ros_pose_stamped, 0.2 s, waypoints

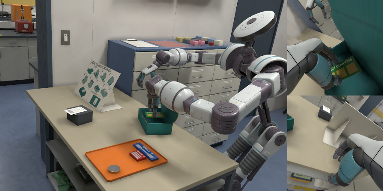R 646 -409 139, 6 2 -100, 96 26 6, 50, tips 21 23 153, 30 93 155, 6 94 154. L 660 3 100, -7 -1 -100, -1 100 -1, 37, tips 22 -30 153, 33 -87 154, 9 -88 153. Base. Camera 1008 1533 759, -17 -93 -33, -98 15 9
right_pose: {position: {x: 0.6457, y: -0.4095, z: 0.1393}, orientation: {x: 0.608, y: 0.794, z: 0.025, w: 0.018}}
right_gripper: {position: 0.0505}
right_thumb: {thumb_x: 0.0211, thumb_y: 0.0227, thumb_z: 0.1529}
right_index: {index_x: 0.0296, index_y: 0.0934, index_z: 0.1546}
right_middle: {middle_x: 0.0059, middle_y: 0.0938, middle_z: 0.1540}
left_pose: {position: {x: 0.6598, y: 0.0030, z: 0.0995}, orientation: {x: 0.007, y: -0.999, z: 0.007, w: 0.034}}
left_gripper: {position: 0.0373}
left_thumb: {thumb_x: 0.0222, thumb_y: -0.0295, thumb_z: 0.1531}
left_index: {index_x: 0.0331, index_y: -0.0869, index_z: 0.1544}
left_middle: {middle_x: 0.0092, middle_y: -0.0876, middle_z: 0.1533}
base: {forward: 0.0000, left: 0.0000, turn_left: 0.000}

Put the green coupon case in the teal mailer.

right_pose: {position: {x: 0.6459, y: -0.4094, z: 0.1394}, orientation: {x: 0.608, y: 0.794, z: 0.025, w: 0.018}}
right_gripper: {position: 0.0503}
right_thumb: {thumb_x: 0.0215, thumb_y: 0.0231, thumb_z: 0.1526}
right_index: {index_x: 0.0295, index_y: 0.0928, index_z: 0.1546}
left_pose: {position: {x: 0.6598, y: 0.0030, z: 0.0692}, orientation: {x: 0.007, y: -0.999, z: 0.007, w: 0.034}}
left_gripper: {position: 0.0223}
left_thumb: {thumb_x: 0.0281, thumb_y: -0.0667, thumb_z: 0.1400}
left_index: {index_x: 0.0315, index_y: -0.0712, index_z: 0.1503}
left_middle: {middle_x: 0.0086, middle_y: -0.0728, middle_z: 0.1488}
base: {forward: 0.0001, left: 0.0000, turn_left: 0.000}
